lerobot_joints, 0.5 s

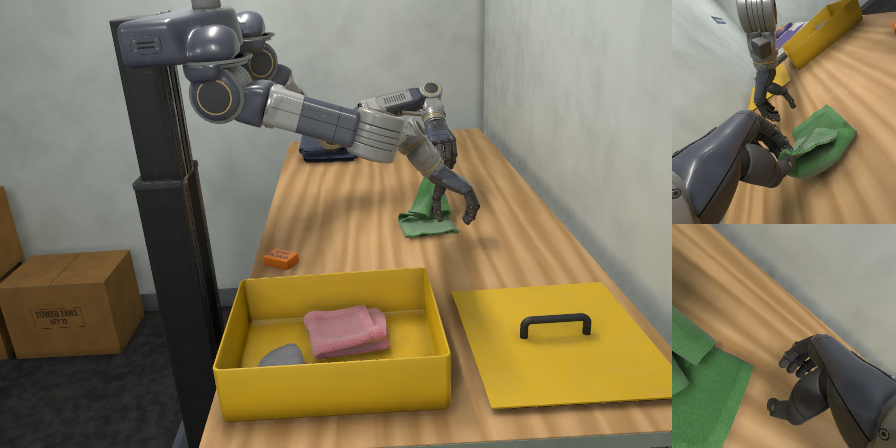R joints 6 71 -101 71 40 -66 82, 553 33 63, -5 -1 -100, 100 -1 -5, 46, tips 15 17 124, 21 78 125, 4 77 125, -13 77 122, -28 80 110. L joints 32 49 -25 52 70 -103 -91, 539 230 118, 1 -24 -97, -3 97 -24, 1, tips 18 -42 122, 21 -59 125, 4 -57 125, -12 -53 122, -27 -54 109. Torso joints 627. Base. Camera 325 -1381 639, -4 93 -38, 100 1 -8
{"right_j1.pos": 5.7, "right_j2.pos": 71.3, "right_j3.pos": -101.0, "right_j4.pos": 70.9, "right_j5.pos": 39.9, "right_j6.pos": -65.8, "right_j7.pos": 82.3, "right_grip.pos": 48, "right_thumb_x.pos": 14.7, "right_thumb_y.pos": 16.7, "right_thumb_z.pos": 124.2, "right_index_x.pos": 20.9, "right_index_y.pos": 77.5, "right_index_z.pos": 125.3, "right_middle_x.pos": 4.2, "right_middle_y.pos": 77.2, "right_middle_z.pos": 125.3, "right_ring_x.pos": -12.6, "right_ring_y.pos": 77.4, "right_ring_z.pos": 121.9, "right_little_x.pos": -27.5, "right_little_y.pos": 79.7, "right_little_z.pos": 109.5, "left_j1.pos": 32.1, "left_j2.pos": 48.7, "left_j3.pos": -24.5, "left_j4.pos": 52.1, "left_j5.pos": 69.8, "left_j6.pos": -103.2, "left_j7.pos": -91.0, "left_grip.pos": 1, "left_thumb_x.pos": 18.3, "left_thumb_y.pos": -41.6, "left_thumb_z.pos": 122.1, "left_index_x.pos": 20.9, "left_index_y.pos": -58.6, "left_index_z.pos": 125.2, "left_middle_x.pos": 4.1, "left_middle_y.pos": -57.2, "left_middle_z.pos": 124.6, "left_ring_x.pos": -12.2, "left_ring_y.pos": -52.9, "left_ring_z.pos": 121.7, "left_little_x.pos": -27.1, "left_little_y.pos": -54.3, "left_little_z.pos": 109.2, "t1.pos": 626.8, "forward.pos": 0.0, "left.pos": 0.0, "turn_left.pos": 0.0}

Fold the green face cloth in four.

{"right_j1.pos": -3.4, "right_j2.pos": 69.7, "right_j3.pos": -97.6, "right_j4.pos": 58.0, "right_j5.pos": 42.6, "right_j6.pos": -61.6, "right_j7.pos": 76.9, "right_grip.pos": 48, "right_thumb_x.pos": 14.8, "right_thumb_y.pos": 16.4, "right_thumb_z.pos": 124.2, "right_index_x.pos": 20.8, "right_index_y.pos": 77.6, "right_index_z.pos": 125.3, "right_middle_x.pos": 4.2, "right_middle_y.pos": 77.8, "right_middle_z.pos": 125.2, "right_ring_x.pos": -12.6, "right_ring_y.pos": 77.5, "right_ring_z.pos": 121.9, "right_little_x.pos": -27.5, "right_little_y.pos": 79.9, "right_little_z.pos": 109.5, "left_j1.pos": 32.1, "left_j2.pos": 48.7, "left_j3.pos": -24.5, "left_j4.pos": 52.1, "left_j5.pos": 69.9, "left_j6.pos": -103.2, "left_j7.pos": -91.0, "left_grip.pos": 0, "left_thumb_x.pos": 17.3, "left_thumb_y.pos": -53.8, "left_thumb_z.pos": 117.2, "left_index_x.pos": 20.1, "left_index_y.pos": -48.2, "left_index_z.pos": 121.7, "left_middle_x.pos": 4.4, "left_middle_y.pos": -52.9, "left_middle_z.pos": 122.6, "left_ring_x.pos": -12.2, "left_ring_y.pos": -53.2, "left_ring_z.pos": 121.7, "left_little_x.pos": -27.5, "left_little_y.pos": -54.8, "left_little_z.pos": 109.2, "t1.pos": 626.8, "forward.pos": -0.1, "left.pos": 0.0, "turn_left.pos": 0.0}
